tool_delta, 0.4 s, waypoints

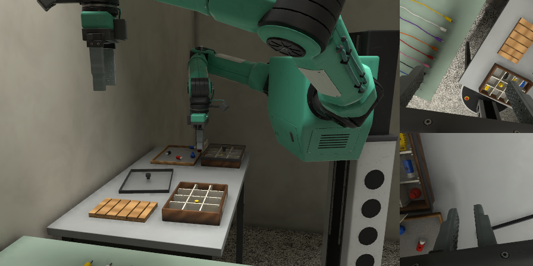R -1 314 1175, 1 100 0, -16 0 -99, 21. L -181 45 643, 0 100 0, -10 0 99, 110. Camera 419, 0 22 97, 100 1 0

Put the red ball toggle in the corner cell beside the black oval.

R482392510500499591500 L500499501500500499500
